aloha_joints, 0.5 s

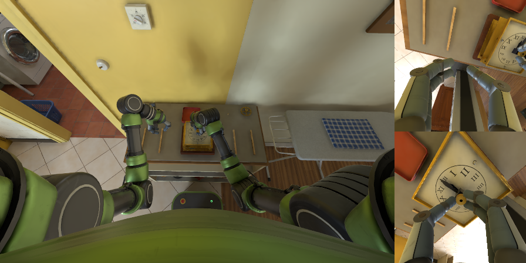R joints -24 5 100 14 -67 159, 505 -1 166, -1 0 -100, -72 -70 0, 12, tips 0 -16 145, 12 14 147, -12 13 147. L joints 6 3 119 44 -112 114, 458 189 263, 0 0 -100, 15 -99 0, 23, tips 0 21 145, 12 -20 147, -12 -20 147. Torso joints 817. Base. Head 0 63. Camera 96 1 953, 45 0 -89, 0 -100 0
[0.103, 0.052, 2.080, 0.766, -1.963, 1.985, 0.19, 0.000, 0.021, 0.145, 0.012, -0.020, 0.147, -0.012, -0.020, 0.147, -0.426, 0.086, 1.745, 0.240, -1.175, 2.780, 0.09, 0.000, -0.016, 0.145, 0.012, 0.014, 0.147, -0.012, 0.013, 0.147, 0.817, 0.000, 0.000, 0.000, 0.001, 1.099]

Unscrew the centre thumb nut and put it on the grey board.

[0.103, 0.052, 2.080, 0.766, -1.964, 1.985, 0.19, 0.000, 0.021, 0.145, 0.012, -0.020, 0.147, -0.012, -0.020, 0.147, -0.330, 0.249, 1.533, 0.713, -1.750, 1.689, 0.00, 0.000, -0.008, 0.142, 0.012, 0.006, 0.144, -0.012, 0.006, 0.145, 0.817, 0.000, 0.000, 0.000, 0.002, 1.099]
